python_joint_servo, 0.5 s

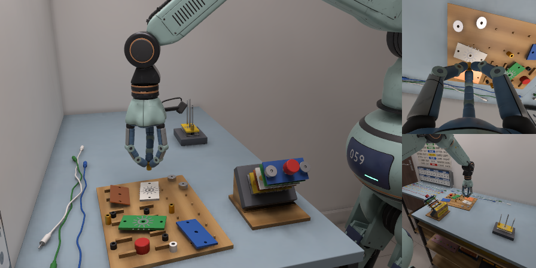R joints 10 55 71 2 51 -85, 615 -107 89, 0 1 -100, 27 96 1, 7, tips 0 -11 147, 11 7 147, -10 5 146. Torso joints 320. Base. Camera 708 654 405, -26 -91 -32, -96 28 0
arm.servo_j([0.175, 0.957, 1.231, 0.030, 0.886, -1.490])
arm.gripper.move(0.007)
arm.move_thumb(0.000, -0.011, 0.147)
arm.move_index(0.011, 0.007, 0.147)
arm.move_middle(-0.010, 0.005, 0.146)
torso.move(0.320)
base.move(0.000, 0.000, 0.000)

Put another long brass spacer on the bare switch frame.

arm.servo_j([0.405, 0.856, 1.346, 0.039, 0.886, -1.725])
arm.gripper.move(0.000)
arm.move_thumb(0.000, -0.006, 0.144)
arm.move_index(0.004, 0.002, 0.143)
arm.move_middle(-0.004, 0.003, 0.143)
base.move(0.000, 0.000, 0.001)
